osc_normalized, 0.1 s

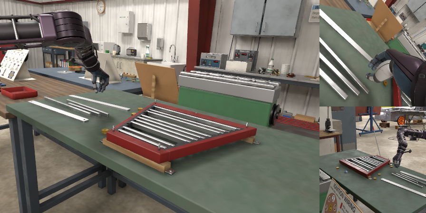R 611 -107 114, 0 0 -100, 98 18 0, 16, tips 12 25 105, 20 53 105, 5 53 105, -8 34 55, -18 33 50. Base. Camera -43 -927 335, 79 56 -27, 59 -80 7

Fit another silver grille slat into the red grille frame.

[-0.012, 0.021, 0.001, 0.001, 0.001, -0.014, 0.60, 0.000, 0.000, 0.000, 0.000, 0.000, 0.000, 0.000, 0.000, 0.000, 0.000, 0.000, 0.000, 0.000, 0.000, 0.000, 0.000, 0.000, 0.000]
